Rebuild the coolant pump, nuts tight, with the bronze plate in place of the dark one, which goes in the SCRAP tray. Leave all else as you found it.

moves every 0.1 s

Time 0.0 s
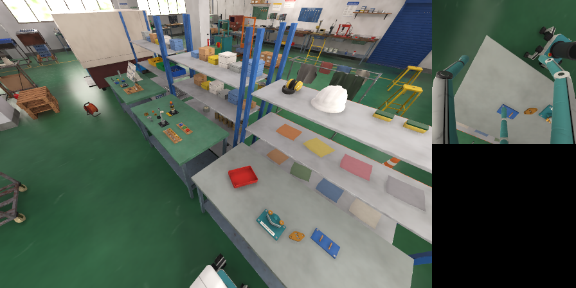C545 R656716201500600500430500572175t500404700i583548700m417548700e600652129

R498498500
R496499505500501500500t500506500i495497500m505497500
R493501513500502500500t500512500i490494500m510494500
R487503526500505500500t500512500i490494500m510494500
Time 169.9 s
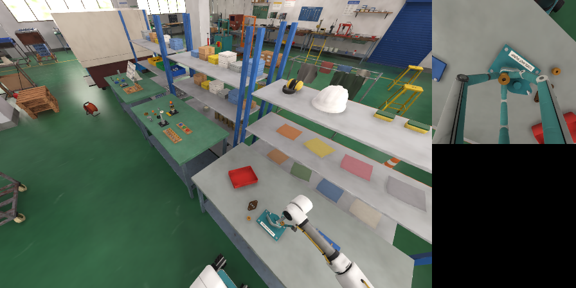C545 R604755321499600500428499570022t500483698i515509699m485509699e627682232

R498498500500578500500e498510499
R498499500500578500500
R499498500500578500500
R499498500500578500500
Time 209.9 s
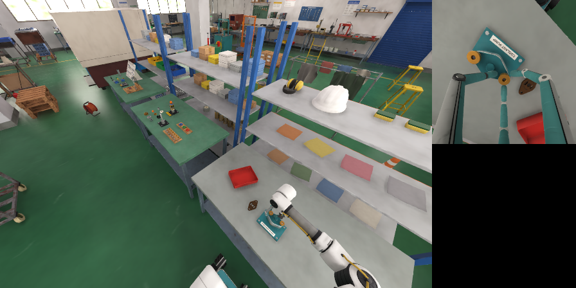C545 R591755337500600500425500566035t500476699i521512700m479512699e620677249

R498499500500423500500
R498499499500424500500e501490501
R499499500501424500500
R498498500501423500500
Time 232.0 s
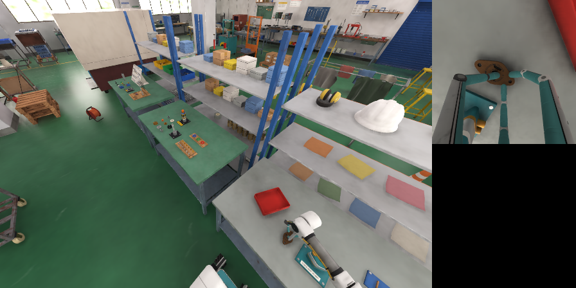C545 R621777310500600500576499565027t500482697i517510698m482510698e626694219

R497456504t500535485i455474474m546474474
R494459512
R490468525
R485478541
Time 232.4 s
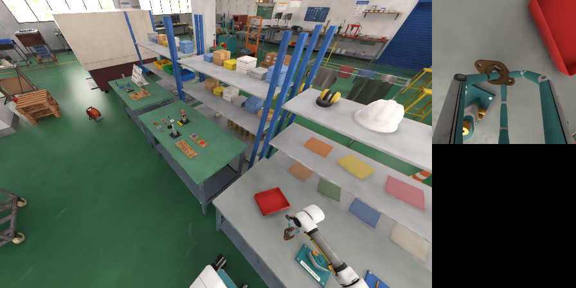C545 R620766314500600501576499565027t500482697i518510698m482510698e628689222

R481484554e485493553
R478488562e479492561
R477490565
R477491566500500500500
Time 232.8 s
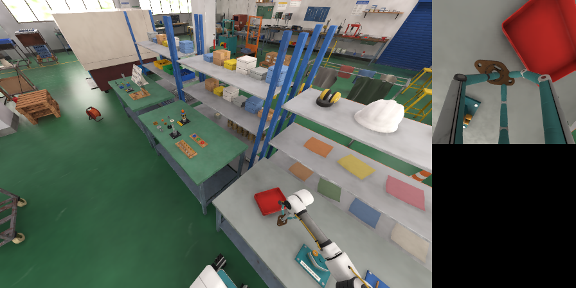C545 R614762333500600500576500565027t500482697i518510698m482510698e621687241

R477491566
R477492565
R479494561
R481501551
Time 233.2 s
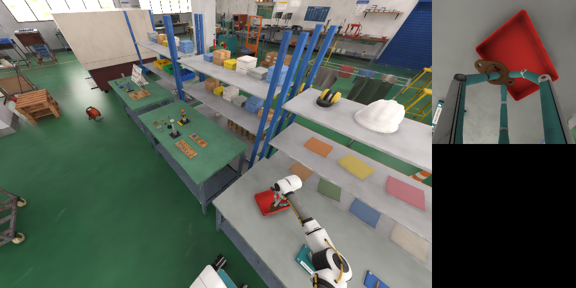C545 R607760356500600499576501565027t500482697i518510698m482510698e608684262

R486507538
R492513522
R496513509
hold
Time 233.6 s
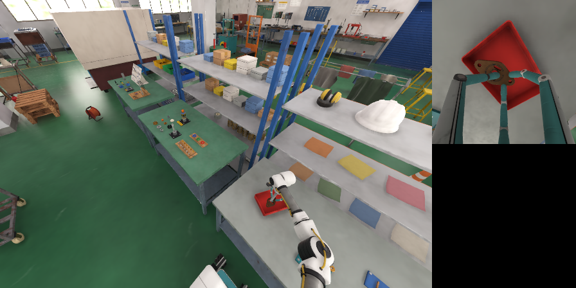C546 R605764364500600500576500565027t500482697i518510698m482510698e598684271

R499503499
hold
hold
hold
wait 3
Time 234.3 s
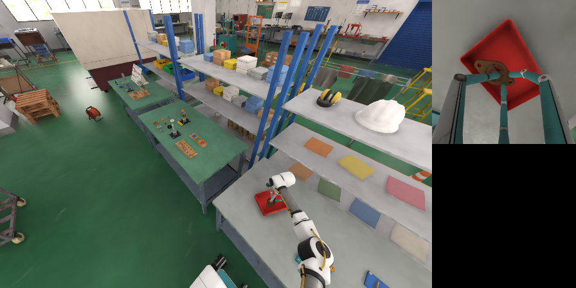C545 R605765364500600500576500565027t500482697i518510698m482510698e598685272

R498498498
hold
hold
R499498499
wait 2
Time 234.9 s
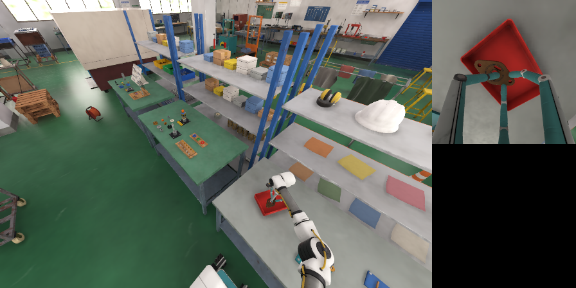C545 R605765364500600500576500565027t500482697i518510698m482510698e598685271

R499504497500499500500e500500501
R499510495e501503498
R500519495500498500500e498508499
R499524496e494511501
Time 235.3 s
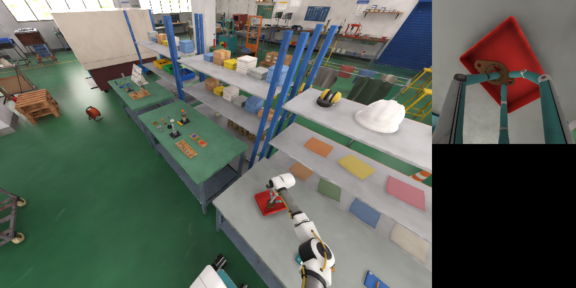C545 R605768363500600500575500566027t500482697i518510698m482510698e599686271

R499525498e491511502
R498522499
R498516499
R498512499t500534486i455475475m545474475
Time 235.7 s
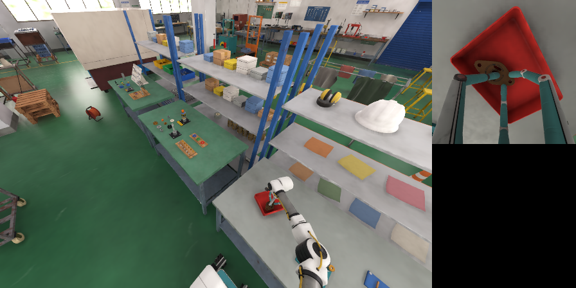C545 R605777362500600500575500566027t500482697i518510698m482510698e597690271

R498506500t500525491i466481484m535480484
Rt500506499i488493496m513493496
Rt500493502i504503501m497502501
Rt500491502i506505501m494504501
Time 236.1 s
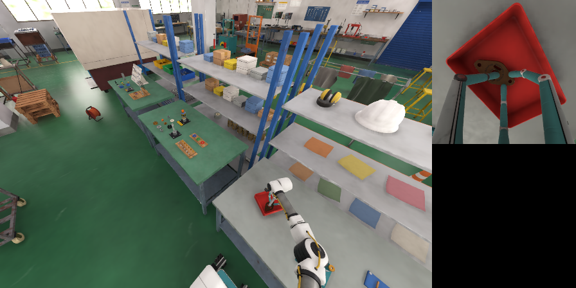C545 R605779362500600500575500566027t500481697i518509698m482510698e596691271

Rt500489503i507506502m493505502
Rt500496501i504503501m496503501
Ri501500500
Rt500501500
Rt500501500
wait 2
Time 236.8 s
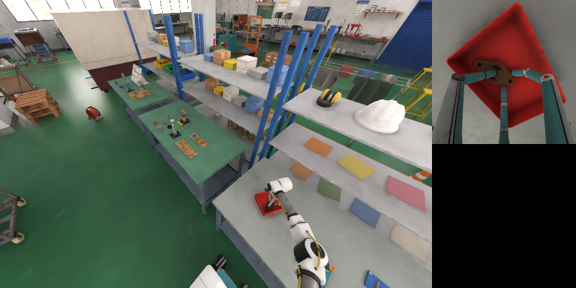C545 R605779362500600500575500566042t500472700i524514699m476514700e596691271

R499492499
R499483499
R499470499
R498460499t500497500i502501500m498501500
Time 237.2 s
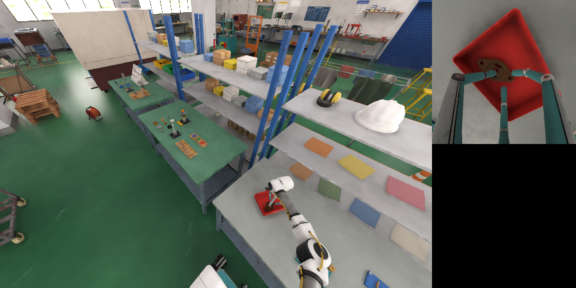C545 R605774362500600500575500566042t500473700i524514699m476514700e597689271

R497450498t500492500i507504500m493504500
R494444494t500487500i511507500m489506500e517475494
R488442487t500485500i514508500m486508500e522476488
R482446477t500484500i515509500m485508500e526480482
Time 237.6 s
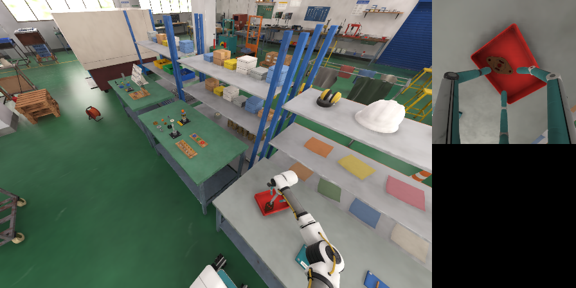C545 R603755360500600501575499566075t500456700i538522700m462522700e604682268

R474452468t500484500i515509500m485509500e528485476
R471457463t500483500i515508500m485509500e526490475
R470464463t500486500i512507500m488507500
R474470468
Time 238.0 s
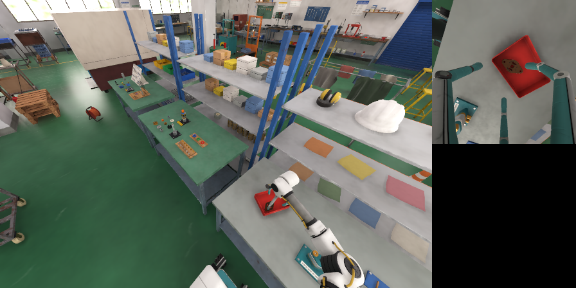C545 R595743350500600501575499566113t500436700i554531700m445532700e613678259

R480477476
R485484484
R491491491
hold
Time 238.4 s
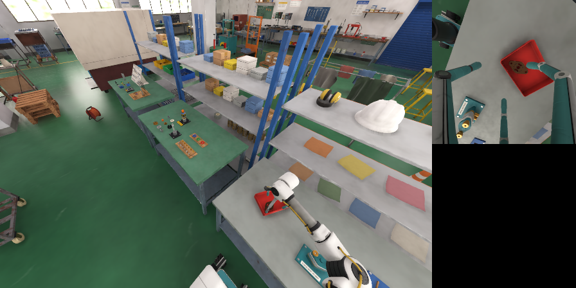C545 R590736343500600500575500566119t500434700i557533700m443533700e616677256

hold
hold
hold
hold
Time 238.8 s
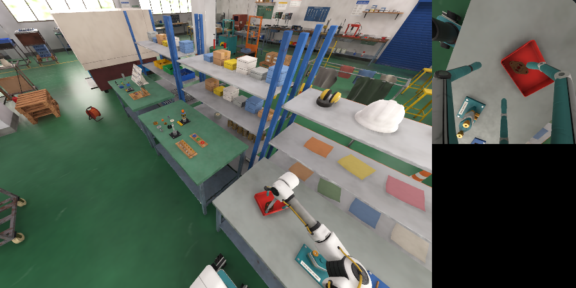C545 R590736343500600500575500566119t500434700i557533700m443533700e616677256

hold
hold
hold
hold
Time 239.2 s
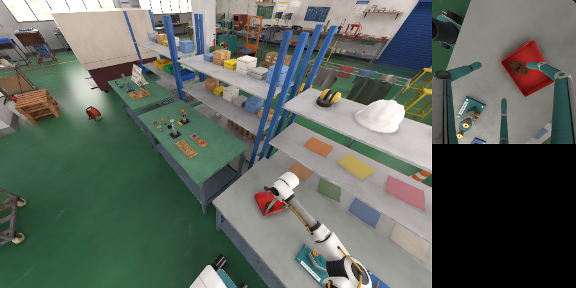C545 R590736343500600500575500566119t500434700i557533700m443533700e616677256

done
